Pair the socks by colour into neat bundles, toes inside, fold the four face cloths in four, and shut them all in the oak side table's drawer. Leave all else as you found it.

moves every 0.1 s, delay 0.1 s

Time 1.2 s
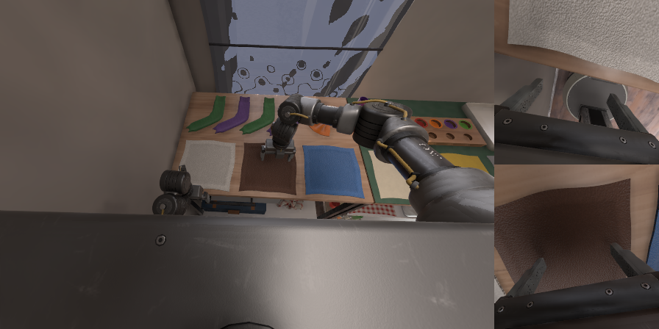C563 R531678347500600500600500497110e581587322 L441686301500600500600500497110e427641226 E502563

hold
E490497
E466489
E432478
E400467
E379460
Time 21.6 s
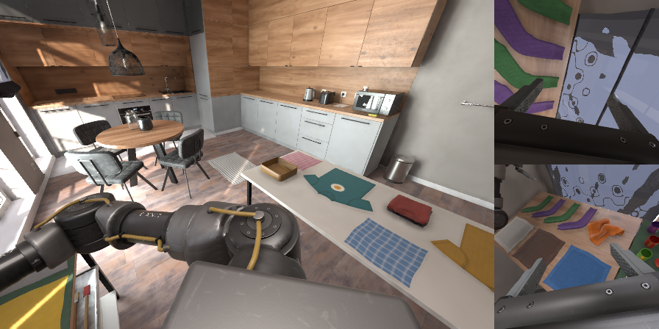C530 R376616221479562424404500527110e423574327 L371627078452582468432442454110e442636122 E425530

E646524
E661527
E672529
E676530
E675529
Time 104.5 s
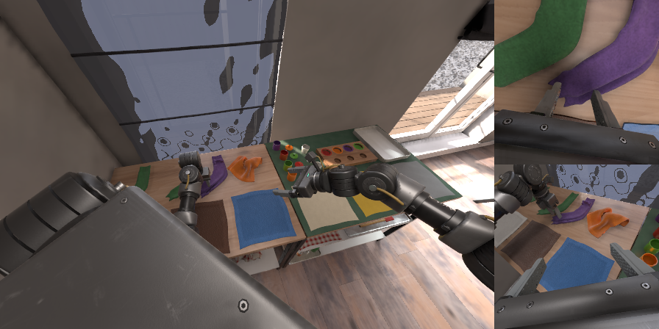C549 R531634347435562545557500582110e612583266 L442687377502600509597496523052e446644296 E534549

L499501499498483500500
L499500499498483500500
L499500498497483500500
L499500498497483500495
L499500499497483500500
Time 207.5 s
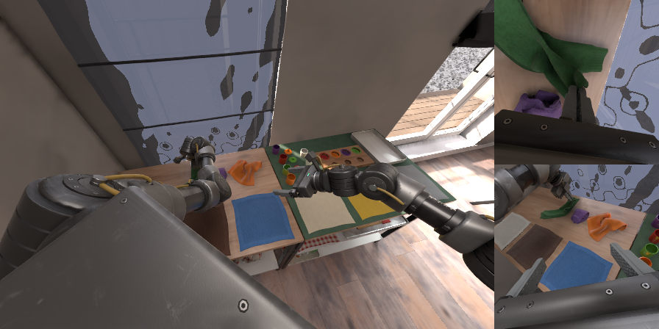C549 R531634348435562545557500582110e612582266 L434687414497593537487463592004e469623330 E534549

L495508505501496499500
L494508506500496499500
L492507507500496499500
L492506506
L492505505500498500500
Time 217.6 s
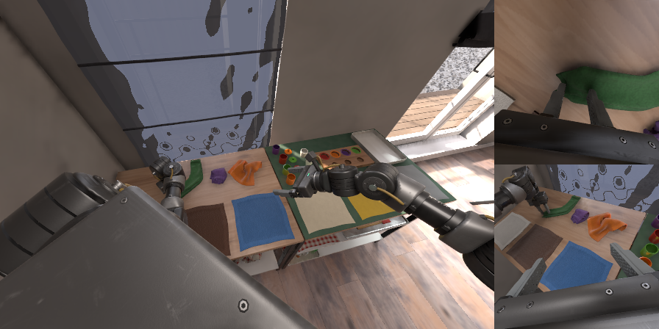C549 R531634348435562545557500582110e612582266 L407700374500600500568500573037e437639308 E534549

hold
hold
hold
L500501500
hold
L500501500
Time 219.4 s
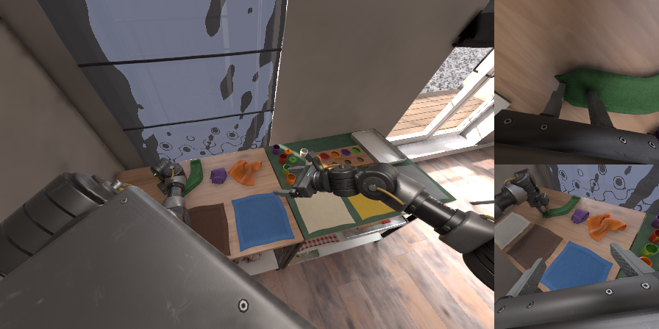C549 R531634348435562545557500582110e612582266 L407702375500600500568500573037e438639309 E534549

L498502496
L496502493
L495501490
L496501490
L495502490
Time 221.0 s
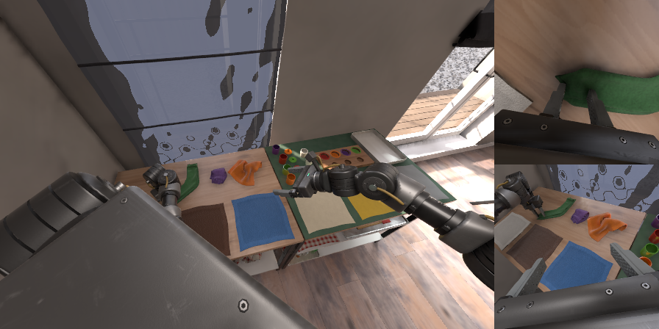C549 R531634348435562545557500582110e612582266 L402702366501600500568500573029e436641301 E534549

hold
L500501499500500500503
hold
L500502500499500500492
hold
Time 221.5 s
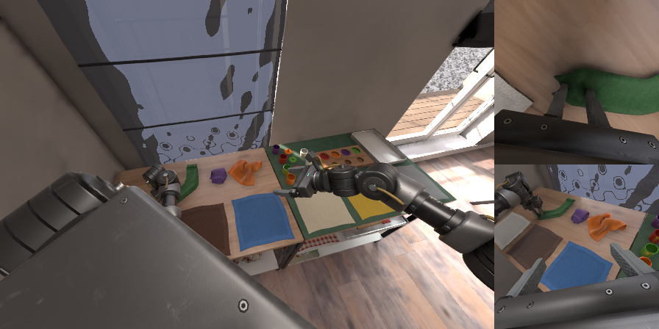C549 R531634348435562545557500582110e612582266 L402702366501600500568500573031e436641301 E534549

hold
hold
L500501499500500500494
hold
hold
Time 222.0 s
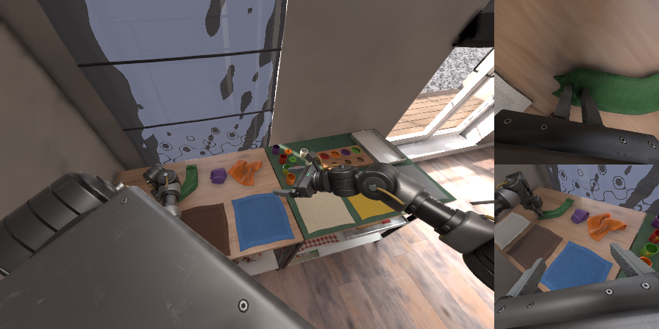C549 R531634348435562545557500582110e612582266 L402702365501600500568499573017e436642301 E534549

hold
L500502500500500501492
L499502500500500501492
L499501500500500500495
hold
L500502500
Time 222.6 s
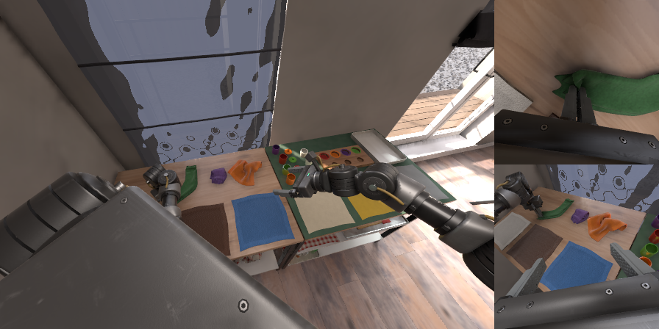C549 R531634348435562545557500582110e612582266 L402702366500600500568499573004e436641301 E534549

hold
hold
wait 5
L500499500
L501497501499499500500
L502493503499497500500
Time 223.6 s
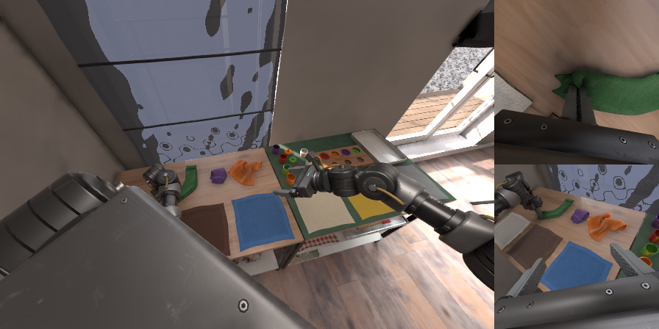C549 R531634348435562545557500582110e612582266 L402701366500600500568500573004e435641300 E534549

L503489504500496500500
L504486506500495500500
L506485507500495500500
L506485510499494501500
L506487510499494501500
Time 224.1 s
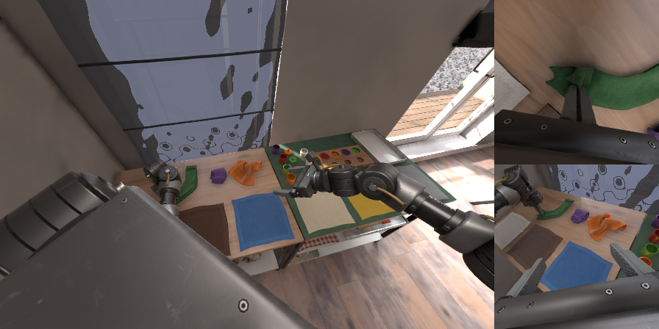C549 R531634348435562545557500582110e612582266 L405695369500600499561501579004e431640302 E534549

L506488511498493501500
L507489512498493501500
L507489513498493501500
L508491513498493501500
L507493513498494501500
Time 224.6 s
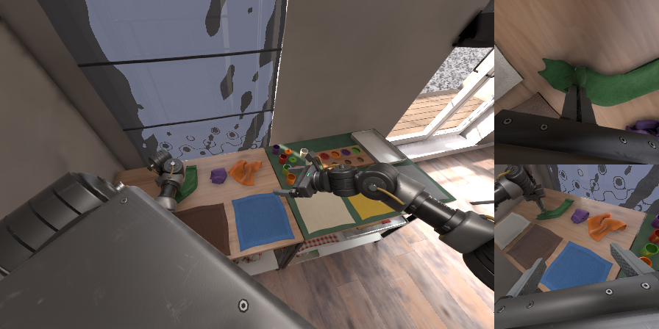C549 R531634348435562545557500582110e612582266 L408689375498600496551505586004e427637308 E534549

L507495512498495500500
L505496509499496500500
L504497506499497500500
hold
hold
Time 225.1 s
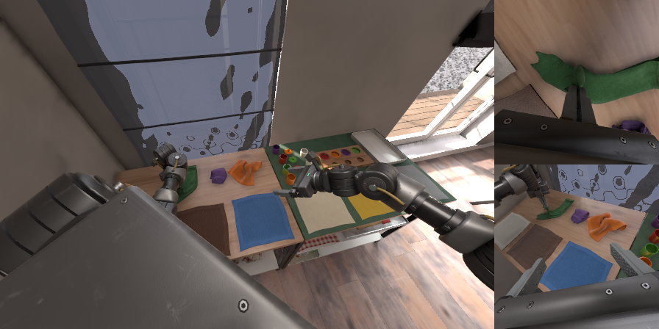C549 R531634348435562545557500582110e612582266 L411687379498600493546507589004e427635313 E534549

hold
L501500502500499501500
L503500504499498501500
L505501507499496501500
L506502508499495501500
L507504510498494502500
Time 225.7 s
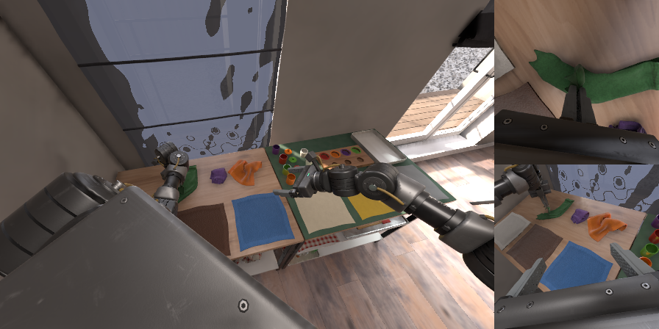C549 R531634348435562545557500582110e612582266 L412688381497600492542509590004e428634316 E534549

L507505511498493502500
L508506512498492502500
L507507511498492502500
L506508510498493501500e515489520
L505509509498493501500
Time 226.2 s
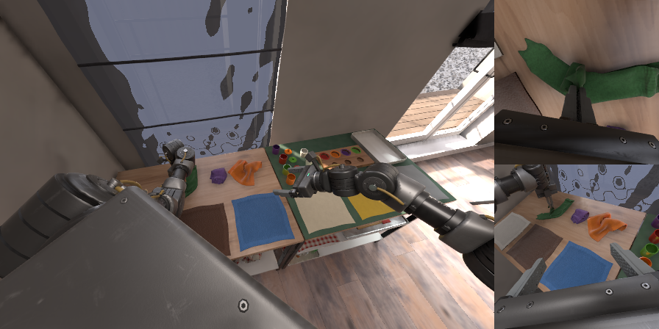C549 R531634348435562545557500582110e612582266 L415691387495599487530514594004e434629325 E534549

L505511508498493501500
L504512507499493501500
L503512506499494501500
L502510505499495501500
L502508503500496501500
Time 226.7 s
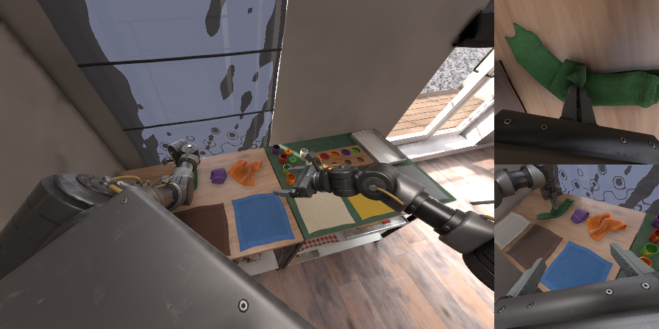C549 R531634348435562545557500582110e612582266 L418697391495599484519517597004e440623334 E534549

L501506502
L501503501500499500500
hold
hold
L500500499
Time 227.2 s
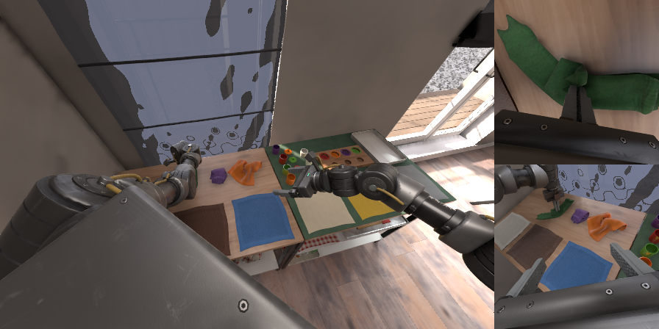C549 R531634348435562545557500582110e612582266 L418699392495598483516517597004e441622335 E534549

hold
L500500500500500500510
L500499501500500500504
L500498503500500500515
L501497505
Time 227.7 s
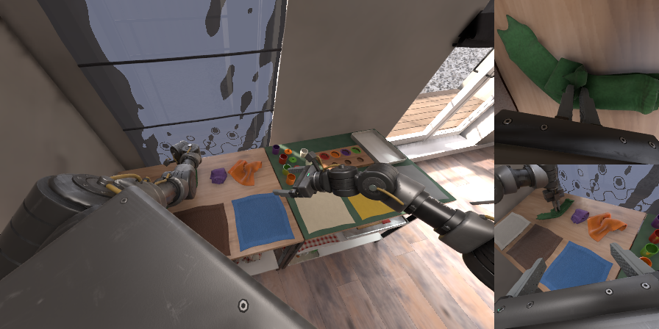C549 R531634348435562545557500582110e612582266 L418699392495598483516517597011e441622335 E534549

L501497507
L501498508
L500499510
L500500511
L500500510
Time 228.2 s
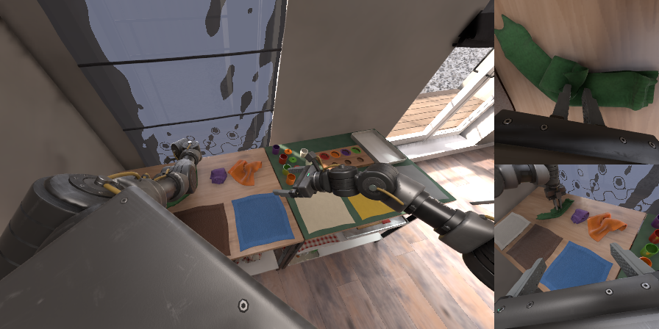C549 R531634348435562545557500582110e612582266 L418698396495598483516517597020e441617340 E534549

L501499508500500500503
L501498506
L500497502
L500495501
L500494500
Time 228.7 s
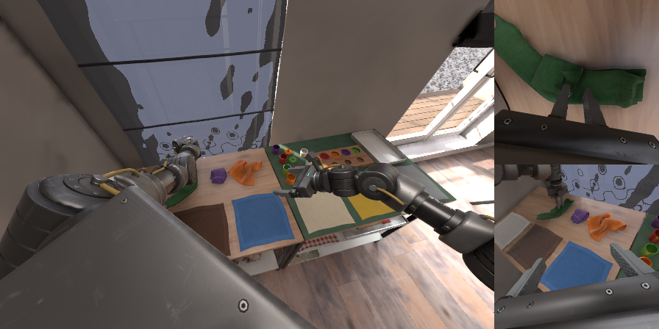C549 R531634348435562545557500582110e612582266 L418697399495598483516517597023e441614343 E534549

L500492500500500500503
L499490500
L499489500
L499490499
L500492499
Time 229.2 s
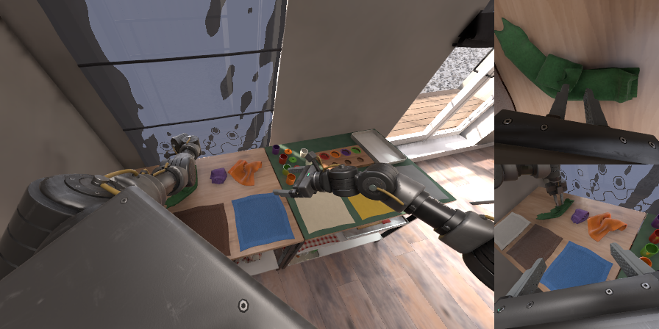C549 R531634348435562545557500582110e612582266 L418693399495598483516517597026e441615342 E534549

L500493500
hold
L500498500
hold
hold
hold
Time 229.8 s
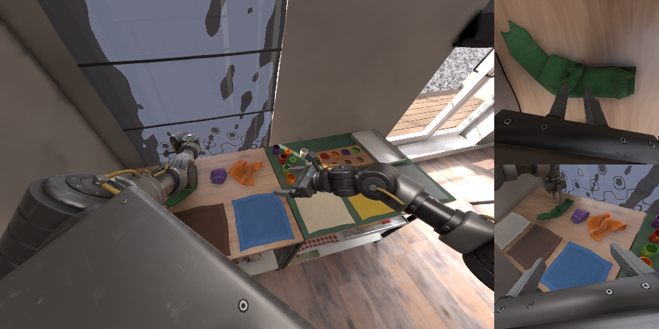C549 R531634348435562545557500582110e612582266 L418690399495598483516517597026e441616342 E534549

L498499496501502500500
L495497492502504499503
L491496485503507498500
L489495481504509498504
L487496475505512498500
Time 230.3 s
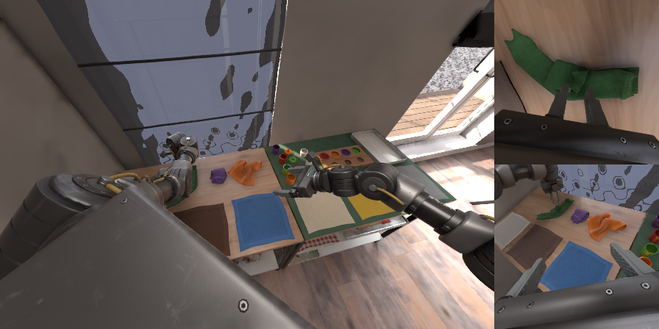C549 R531634347435562545557500582110e612582266 L415689394496599488524513596030e436624333 E534549

L486497472506514497500
L485498471506515496500
L485499472506515497500
L485501471504515498500
L486504471503514498500
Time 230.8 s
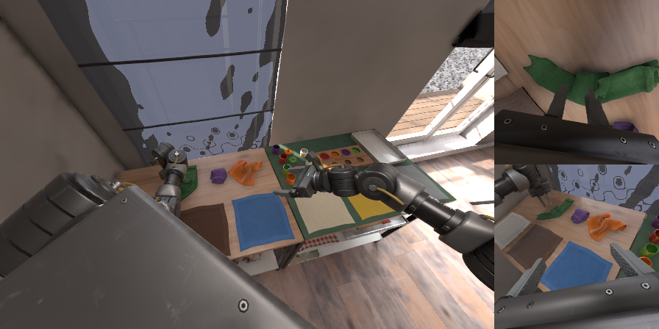C549 R531634348435562545557500582110e612582266 L408688380499600499549502587030e428635313 E534549

L487509471501513499500
L488514473500512500500
L490517476500510500500
L492517479500509500500
L494513485500506500500
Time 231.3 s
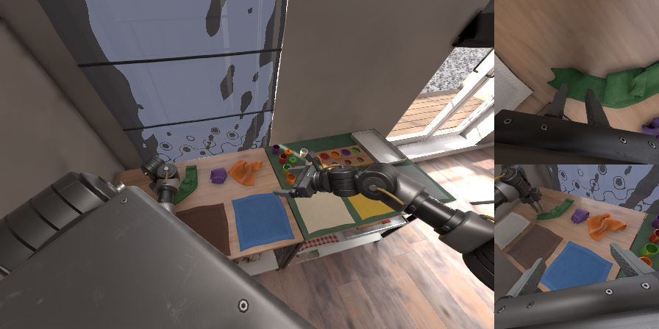C549 R531634348435562545557500582110e612582266 L402695367500600500565500576030e430641300 E534549

L496509490500504501500
L499505495500502500500
hold
hold
hold
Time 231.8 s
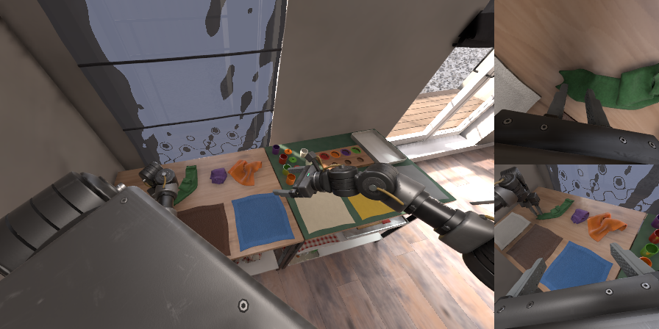C549 R531634348435562545557500582110e612582266 L401697364500600500568500573030e432642298 E534549

hold
L500502500
L499505500
L499508500
L499510499
L500510499500500501500
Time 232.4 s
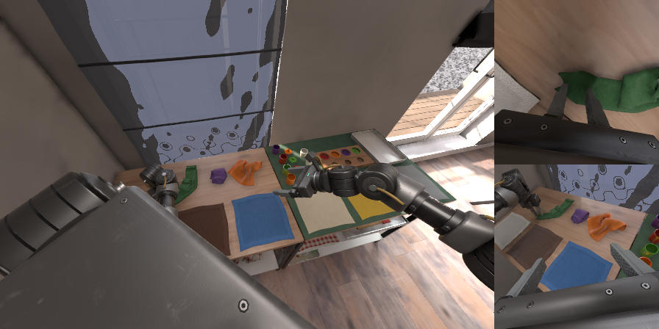C549 R531634348435562545557500582110e612582266 L400700364500600500568500573030e434641300 E534549

L500507499
L500504500
L500501500
hold
hold
hold
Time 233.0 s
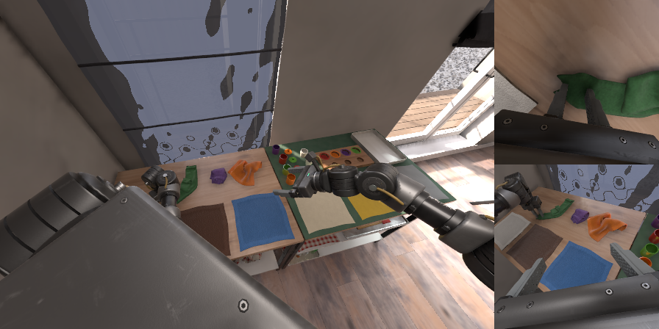C549 R531634348435562545557500582110e612582266 L401702364500600500568500573030e435642300 E534549

L500501500
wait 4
L499501500
hold
L500501500
hold
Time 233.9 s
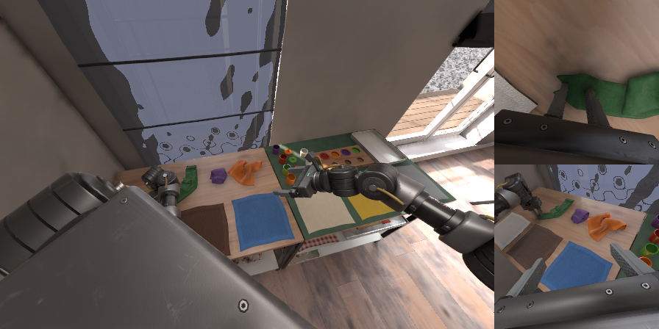C549 R531634348435562545557500582110e612582266 L400703364500600500568500573030e436642301 E534549

hold
hold
L500502499
hold
hold
L500502500499500500493
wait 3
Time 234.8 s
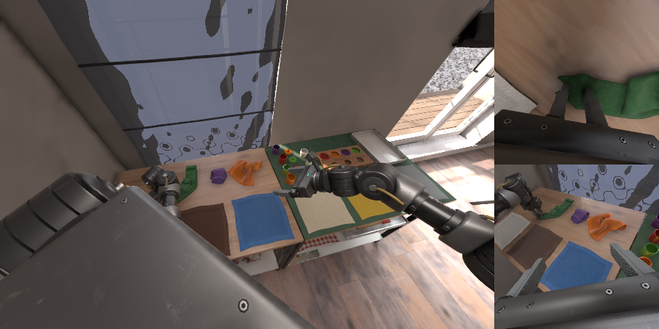C549 R531634348435562545557500582110e612582266 L400703364500600500568500573024e436641301 E534549

L500502499500500500493
hold
hold
hold
L500502500499500500492
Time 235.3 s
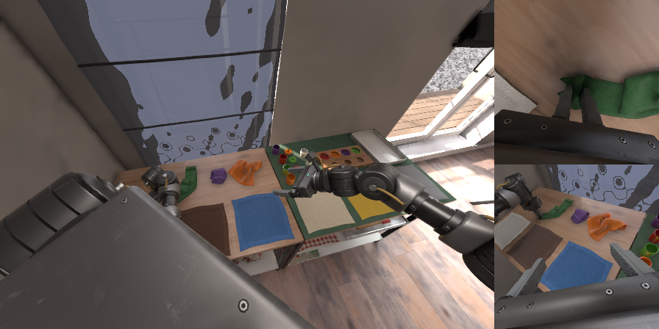C549 R531634348435562545557500582110e612582266 L400703364500600500568500573017e436641301 E534549

L500502500499500500492
L500502499500500500495
hold
hold
hold
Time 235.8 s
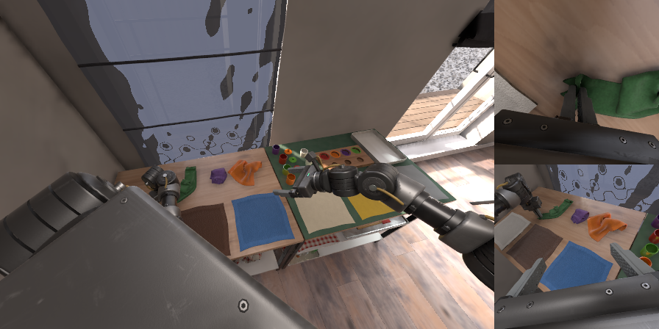C549 R531634348435562545557500582110e612582266 L400703364500600500568500573004e436642301 E534549

hold
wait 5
L500500500
L501497501499499500500
L501494502500498500500
L502490503500497500500
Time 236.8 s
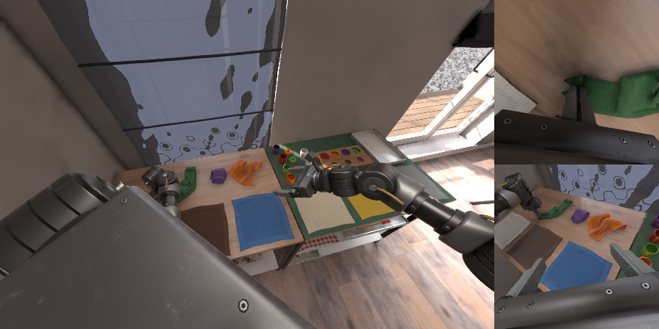C549 R531634348435562545557500582110e612582266 L401702364500600499568501574003e435641300 E534549

L504487504500496500500
L504486506500496500500
L504487507500496499500
L504487508500496499500
L506488508499495500500
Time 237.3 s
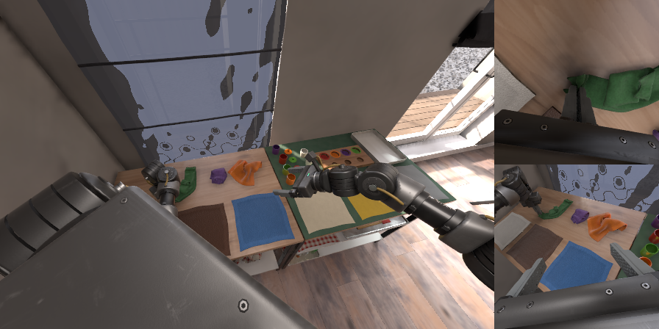C549 R531634348435562545557500582110e612582266 L402696367500600500563500578003e430640301 E534549

L506489508499494501500
L507490508498494501500
L507490509498494501500
L508490511498494501500
L508491512498494501500
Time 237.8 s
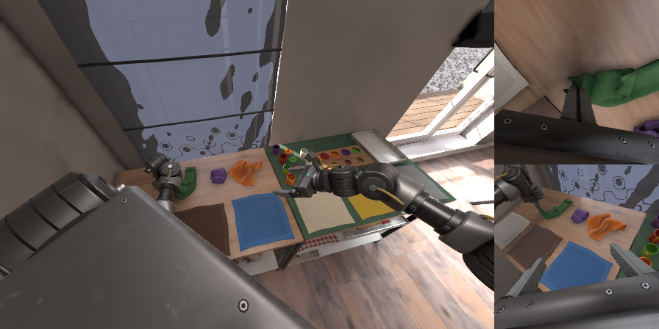C549 R531634348435562545557500582110e612582266 L406690371498600497555504584003e426638305 E534549

L508493512498494501500
L508495512498494501500
L509497512498493501500
L509500511498493501500
L509502512498492501500
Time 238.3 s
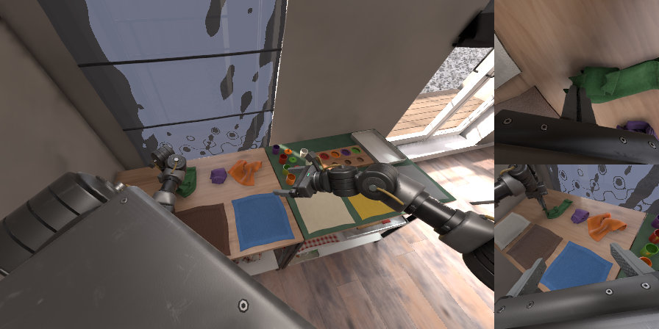C549 R531634348435562545557500582110e612582266 L410688378497600493545508589003e426635313 E534549

L509503512498492502500
L510504512497492502500
L509506511497493502500
L507507511498493501500
L506508509498492501500e516490520
